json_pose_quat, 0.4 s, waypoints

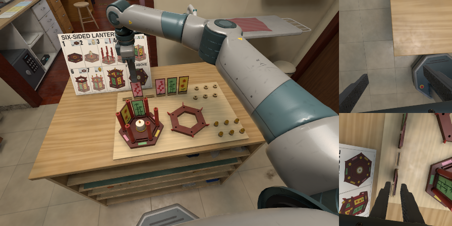R 722 1 144, 0 0 -100, -100 8 0, 24. L 409 443 228, 0 0 -100, 0 -100 0, 128. Base. Head -14 50. Camera 129 -16 577, 62 -16 -77, -25 -97 0
{"right": {"position": [0.722, 0.001, 0.144], "rotation": [0.001, -0.677, 0.736, -0.002], "gripper": 0.024}, "left": {"position": [0.409, 0.443, 0.228], "rotation": [0.001, 1.000, 0.001, -0.001], "gripper": 0.128}, "base": [0.000, 0.000, 0.000], "head": [-0.249, 0.879]}

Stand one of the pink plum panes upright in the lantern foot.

{"right": {"position": [0.722, 0.001, 0.101], "rotation": [0.000, -0.681, 0.733, -0.001]}, "left": {"rotation": [0.000, 1.000, 0.001, 0.000]}}
